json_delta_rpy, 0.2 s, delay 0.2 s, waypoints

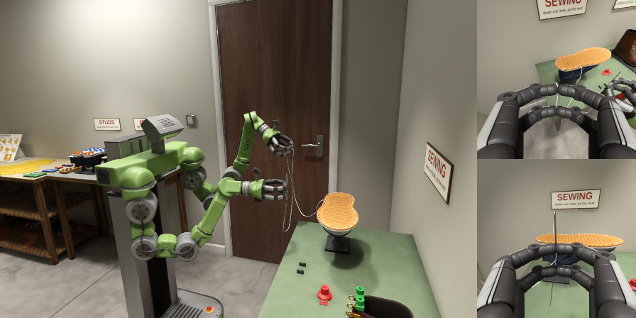R 616 41 1032, 98 18 0, 18 -98 0, 0, tips 18 -7 130, 18 6 130, -18 5 131, -18 -6 130. L 579 232 1140, 80 -26 -54, -34 -94 -5, 0, tips 18 8 131, 18 -6 131, -18 -6 131, -18 7 131. Base. Camera 890 -1037 1444, -40 89 -24, 92 40 -5

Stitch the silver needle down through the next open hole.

{"right": {"position": {"x": 28.5, "y": 29.1, "z": -14.4}, "rotation": {"roll": -0.3, "pitch": -0.3, "yaw": -0.1}, "thumb": {"thumb_x": 0.0, "thumb_y": 2.5, "thumb_z": -1.6}, "index": {"index_x": 0.0, "index_y": -5.0, "index_z": -3.0}, "middle": {"middle_x": 0.0, "middle_y": -5.6, "middle_z": -2.9}, "ring": {"ring_x": 0.0, "ring_y": 5.6, "ring_z": -2.8}}, "left": {"position": {"x": 0.1, "y": 4.1, "z": -52.5}, "rotation": {"roll": 4.1, "pitch": 8.5, "yaw": -1.2}, "grip": 0.12, "thumb": {"thumb_x": 0.0, "thumb_y": 5.5, "thumb_z": -1.1}, "index": {"index_x": 0.0, "index_y": -7.9, "index_z": -0.8}, "middle": {"middle_x": 0.0, "middle_y": -7.8, "middle_z": -0.8}, "ring": {"ring_x": 0.0, "ring_y": 7.4, "ring_z": -0.8}}, "base": {"forward": 0.0, "left": -0.1, "turn_left": 0.0}}
